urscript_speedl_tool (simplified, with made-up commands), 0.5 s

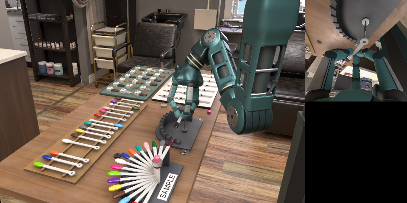R 98 402 782, -11 92 -37, 91 -6 -40, 6, tips 0 -16 152, 8 5 150, -8 4 150. Base. Camera 1401, 0 42 91, 100 0 0

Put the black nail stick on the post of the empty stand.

speedl(in_tool([0.006, -0.002, 0.007, 0.00, 0.00, 0.00]), a=5)
rq_move(255)
set_thumb([0.000, 0.000, 0.000])
set_index([0.000, 0.000, 0.000])
set_middle([0.000, 0.000, 0.000])
set_base([0.000, 0.000, 0.000])
